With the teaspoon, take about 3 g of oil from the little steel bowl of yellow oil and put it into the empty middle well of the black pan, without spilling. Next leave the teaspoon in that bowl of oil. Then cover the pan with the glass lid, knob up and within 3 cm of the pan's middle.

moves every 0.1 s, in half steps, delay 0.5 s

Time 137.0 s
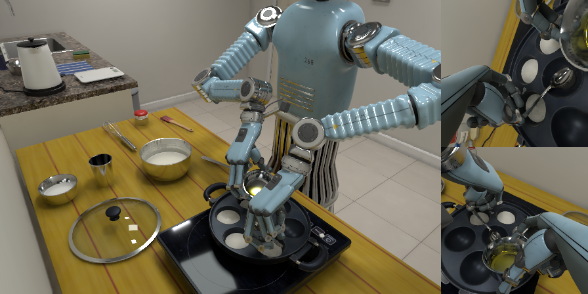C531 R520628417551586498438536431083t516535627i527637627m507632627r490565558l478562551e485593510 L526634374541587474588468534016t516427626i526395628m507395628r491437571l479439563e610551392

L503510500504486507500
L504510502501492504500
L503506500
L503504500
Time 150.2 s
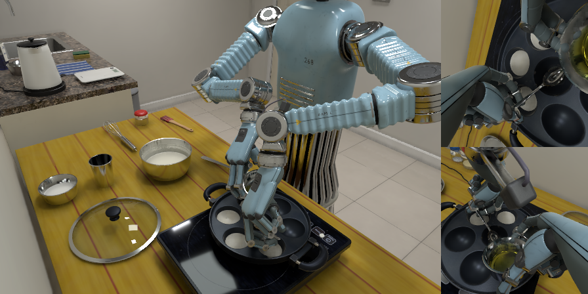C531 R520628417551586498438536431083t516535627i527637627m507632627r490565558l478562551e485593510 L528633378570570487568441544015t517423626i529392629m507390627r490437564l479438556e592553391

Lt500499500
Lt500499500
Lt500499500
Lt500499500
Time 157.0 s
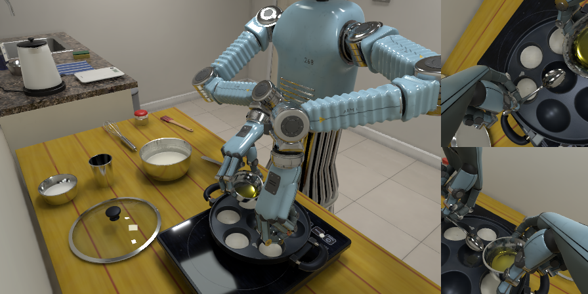C531 R510625413519597483426503433083t516535627i527637627m507632627r490565558l478562551e485592508 L535625378562572530555433550000t520403619i527391627m507389628r490437564l479438556e600548391

R490496498494504511500 L515494505513482505500
R494496500495502507500 L511494503508488503500
R497498500
hold
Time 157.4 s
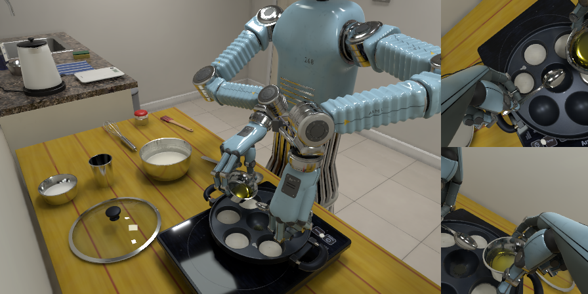C531 R506624412504597478424488436083t516535627i527637627m507632627r490565558l478562551e486591506 L540622380548570553548428551000t520403619i527391627m507389628r490437564l479438556e607547391

hold
hold
hold
hold
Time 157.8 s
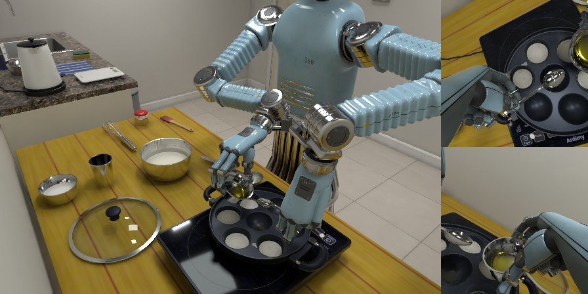C531 R505623411499597476424484438083t516535627i527637627m507632627r490565558l478562551e486591505 L541621381542567561545426550000t520403619i527391627m507389628r490437564l479438556e611546392

hold
hold
hold
hold
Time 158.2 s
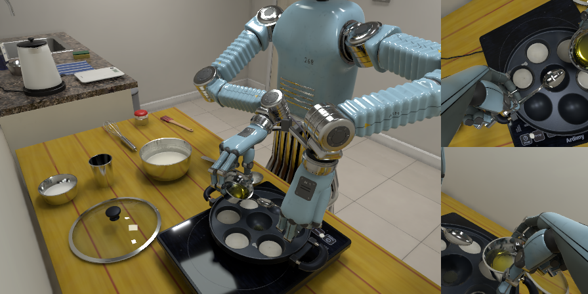C531 R505623411499597476424484438083t516535627i527637627m507632627r490565558l478562551e486591505 L541622381543567560545426550000t520403619i527391627m507389628r490437564l479438556e611546392

hold
R504500499501500501500 L499500501
R509500495 L499500501503500497500
R515500486501500504500 L499500501506500495500
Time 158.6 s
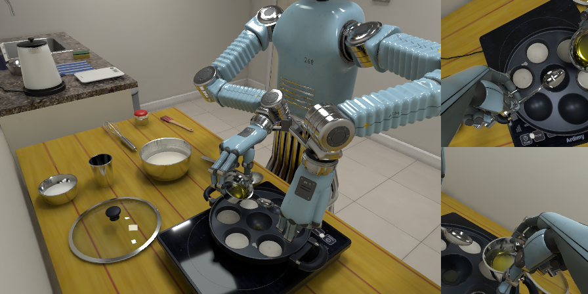C531 R505623411499597476424484438083t516535627i527637627m507632627r490565558l478562551e486591505 L541622381543567560545426550000t520403619i527391627m507389628r490437564l479438556e611546392

R521500481504500507500 L497500503507498493500
R526500478505500506500 L496500504506498492500e478500496
R526500478505500506500 L494498503507498490500
R525500477504500507500 L494498503509500492500
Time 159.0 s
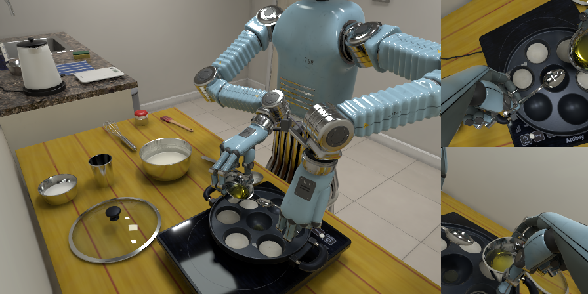C531 R506624410498597476424483438083t516535627i527637627m507632627r490565558l478562551e487591504 L541622381544566561544425549000t520403619i527391627m507389628r490437564l479438556e610546392

R525502477504500507500e527490467 L494500503509500492500
R526502478 L496500504505500490500
R525500483503500503500 L496498504501498486500
R519498488 L496498504495498483500
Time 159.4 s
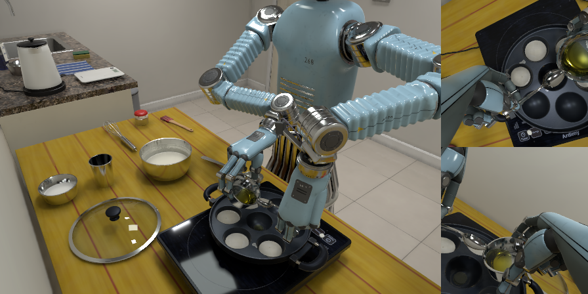C531 R511624406494598480424482437083t516535627i527637627m507632627r490565558l478562551e493590497 L541621382546560565539420546000t520403619i527391627m507389628r490437564l479438556e605547391

R514498492 L494498503491500481500
R509498495 L493500504488500481500
L494502505487500482500
hold
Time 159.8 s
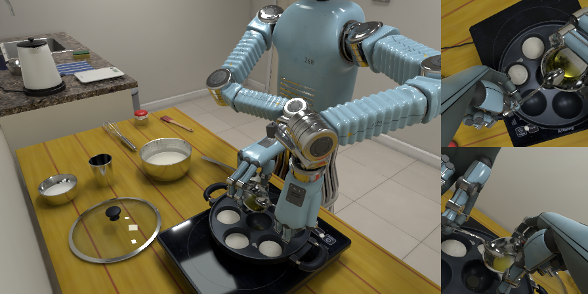C531 R516625401490598483425481437083t516535627i527637627m507632627r490565558l478562551e499588491 L540621383551553568530415543000t520403619i527391627m507389628r490437564l479438556e599548391

L500500503497500497500
hold
hold
hold
